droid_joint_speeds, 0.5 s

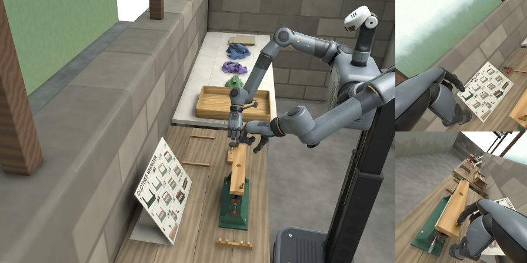R joints 107 27 -139 90 39 24 60, 522 68 248, -4 4 -100, 3 100 4, 33, tips 16 11 123, 26 77 124, 6 44 75, -13 40 67. L joints 34 146 -72 119 24 30 83, 442 492 511, 28 -7 -96, -93 24 -28, 26, tips 16 -18 124, 26 -75 125, 6 -44 75, -13 -40 67. Torso joints 827. Base. Camera 395 1559 1225, 18 -83 -53, -97 -23 2

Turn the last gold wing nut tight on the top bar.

[0.00, 0.01, 0.02, 0.02, 0.01, -0.06, -0.01, 0.66, 0.000, 0.000, 0.000, 0.000, 0.011, 0.002, 0.000, 0.000, 0.000, 0.000, 0.000, 0.000, 0.00, -0.01, 0.00, -0.01, 0.00, 0.00, 0.00, 0.73, 0.000, 0.000, 0.000, 0.000, 0.000, 0.000, 0.000, 0.000, 0.000, 0.000, 0.000, 0.000, 0.000, 0.000, 0.000, 0.000]
